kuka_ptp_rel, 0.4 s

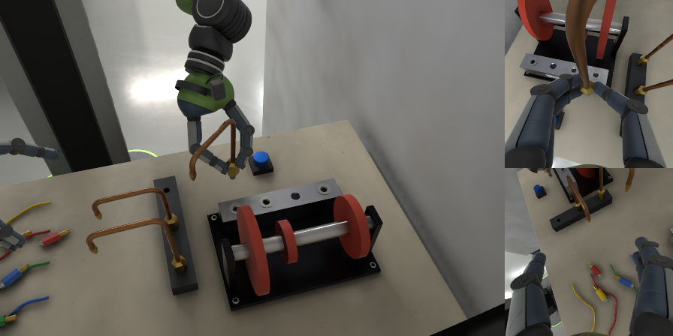R joints -1 10 76 57 -108 24, 522 -38 141, 26 63 -73, 87 -48 -11, 126, tips 0 -75 146, 12 74 147, -12 74 147. L joints 16 -7 93 51 -66 43, 558 258 115, 69 8 -72, 2 -100 -8, 10, tips 0 13 144, 12 -12 146, -12 -16 146. Torso joints 829. Base. Camera 1001 100 658, -59 26 -76, 40 92 1

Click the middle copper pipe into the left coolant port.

L: PTP_REL {A1 0.27, A2 6.21, A3 -5.05, A4 -12.21, A5 15.56, A6 22.18}
L: GRIP(0.0)
L: SET_thumb({thumb_x 0.0, thumb_y 2.0, thumb_z 0.2})
L: SET_index({index_x 0.0, index_y -1.0, index_z 0.0})
